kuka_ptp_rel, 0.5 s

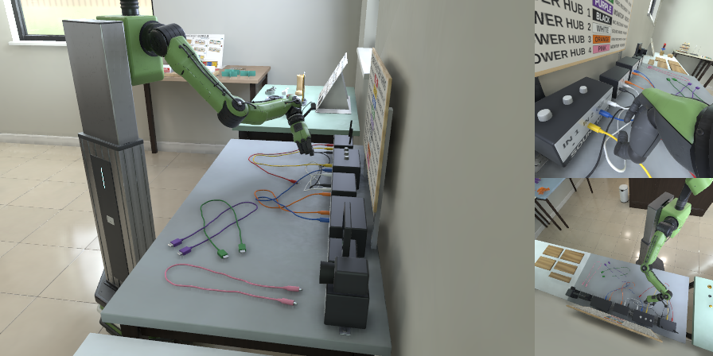R joints 8 44 78 -106 140, 361 -609 81, 16 -37 -92, -84 -54 7, 9, tips 17 30 106, 18 64 108, 7 44 74, -10 40 66. Torso joints 763. Base. Camera -953 -1397 663, 72 56 -41, 61 -79 0

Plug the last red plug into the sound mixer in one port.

PTP_REL {A1 -0.34, A2 0.19, A3 0.59, A4 -0.28, A5 0.22}
GRIP(9.3)
SET_base({forward -34.3, left 1.0, turn_left -3.72})
